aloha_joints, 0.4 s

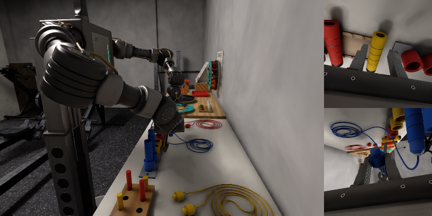R joints 66 57 -97 104 -24 23 -137, 463 -190 177, 3 85 -53, -100 1 -6, 29. L joints 82 24 -119 95 -63 -1 -24, 445 204 69, -17 1 -98, -9 -100 0, 42. Torso joints 835. Base. Camera 473 -924 474, -6 96 -26, 100 5 -2
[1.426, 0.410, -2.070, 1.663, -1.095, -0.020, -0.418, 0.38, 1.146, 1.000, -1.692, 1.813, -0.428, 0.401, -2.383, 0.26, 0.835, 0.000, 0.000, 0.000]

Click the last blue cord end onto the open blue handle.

[1.425, 0.410, -2.070, 1.661, -1.094, -0.020, -0.419, 0.38, 0.830, 1.190, -1.615, 1.881, -0.018, 0.746, -2.372, 0.00, 0.835, 0.000, 0.000, 0.000]
